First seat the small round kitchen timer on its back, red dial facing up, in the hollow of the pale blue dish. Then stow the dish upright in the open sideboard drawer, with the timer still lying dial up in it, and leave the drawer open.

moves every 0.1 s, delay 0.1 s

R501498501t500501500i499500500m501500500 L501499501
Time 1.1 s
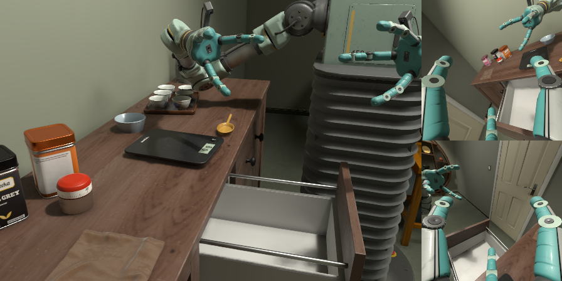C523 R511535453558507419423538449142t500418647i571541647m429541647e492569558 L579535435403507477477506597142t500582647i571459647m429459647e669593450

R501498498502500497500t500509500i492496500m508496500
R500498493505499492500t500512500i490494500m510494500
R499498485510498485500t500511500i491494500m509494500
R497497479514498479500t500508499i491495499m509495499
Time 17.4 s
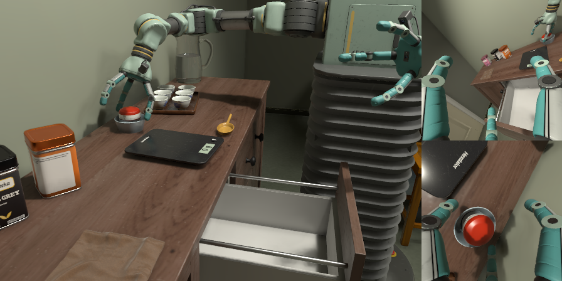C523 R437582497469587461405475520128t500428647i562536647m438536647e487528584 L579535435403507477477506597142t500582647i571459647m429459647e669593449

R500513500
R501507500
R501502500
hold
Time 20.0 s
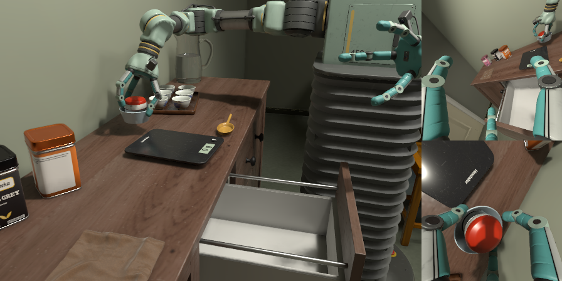C523 R447575490472586458404475514077t500445647i526515644m454531647e485526581 L579535435403507477477506597142t500582647i571459647m429459647e669593450

R552492463500486500500
R552494463500484500500
R553496463500483500500
R552496463500482500500
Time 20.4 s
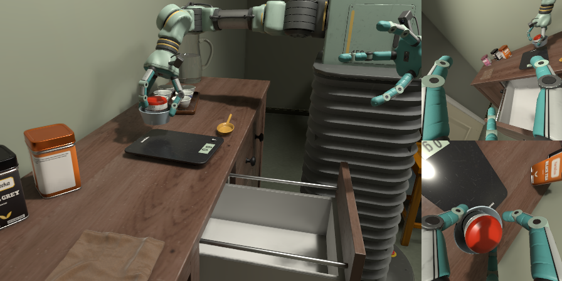C523 R465573477479586454403475497077t500445647i526515644m453530647e482524573 L579535435403507477477506597142t500582647i571459647m429459647e669593449

R553496463500482500500
R552495463500482500500m512483498
R552496462500481500500
R552495462500481500500
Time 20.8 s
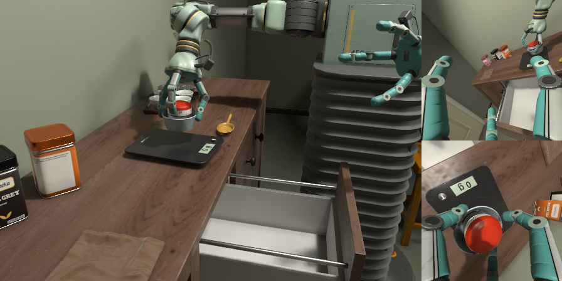C523 R481573465488586451406475479078t500445647i526515644m453530647e479522564 L579535435403507477477506597142t500582647i571459647m429459647e669593449

R553496463500481499500e493487453
R553495463500482499500e495486449
R552495463500483500500e497485447
R552496462500483500500
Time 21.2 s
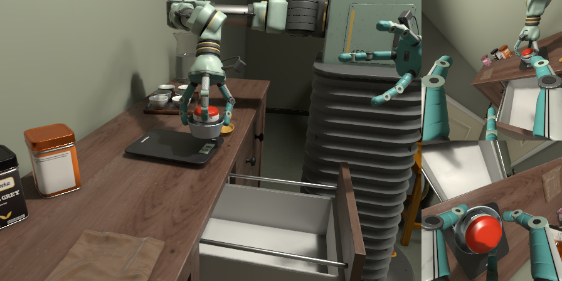C523 R499572452499587450413475458078t500445647i526515644m452530647e476518548 L579535435403507477477506597142t500582647i571459647m429459647e669592450

R552496462500484500500
R552496462500485500500
R552497463500487500500
R552498463500489500500
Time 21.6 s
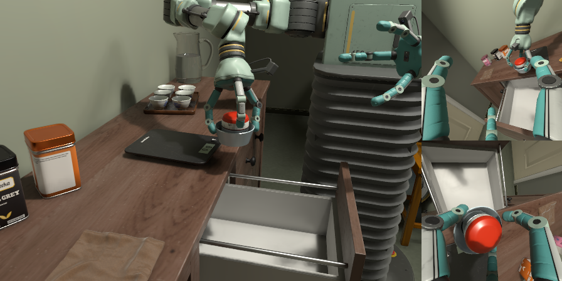C523 R520571437510587451424475441078t500445647i526515644m452530647e478513523 L579535435403507477477506597142t500582647i571459647m429459647e669593449

R551505464500492500500
R549515466500495500500m512483498e520502440
R543528470
R533542477499499500500
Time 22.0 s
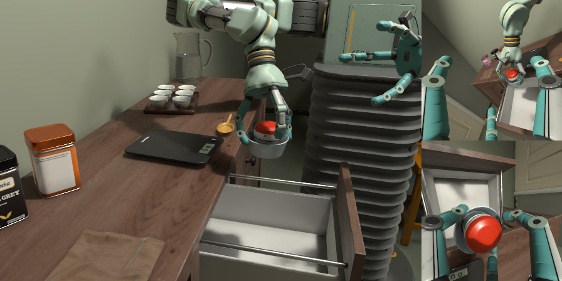C523 R537575425514587453429475434078t500445647i526515644m452529647e484513503 L579535435403507477477506597142t500582647i571459647m429459647e669592449

R522553486
R512559493
R505561498
R501562501
